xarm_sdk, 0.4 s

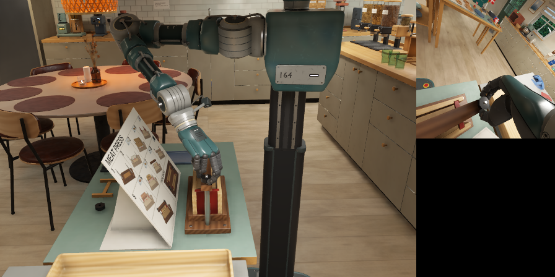R 284 -222 165, 0 0 -100, 60 80 0, 26, tips 10 26 124, 25 66 126, 6 68 126, -10 43 56, -22 41 51. Base. Camera 1105 -67 622, -91 -16 -38, -17 99 -2
arm.set_servo_cartesian([283.6, -221.7, 164.7, 179.9, -0.1, 143.3])
arm.set_gripper_position(230)
arm.move_thumb(9.8, 25.8, 123.9)
arm.move_index(25.4, 66.0, 126.0)
arm.move_middle(5.9, 67.6, 125.6)
arm.move_ring(-9.7, 42.6, 55.9)
arm.move_little(-21.7, 41.5, 50.8)
base.move(0.0, 0.0, 0.0)

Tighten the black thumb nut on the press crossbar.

arm.set_servo_cartesian([283.6, -222.4, 163.9, 180.2, -0.1, 165.0])
arm.set_gripper_position(406)
arm.move_thumb(13.5, 17.2, 124.0)
arm.move_index(24.4, 76.6, 125.1)
arm.move_middle(5.9, 79.8, 124.7)
arm.move_ring(-9.7, 41.1, 61.6)
arm.move_little(-21.2, 40.0, 55.4)
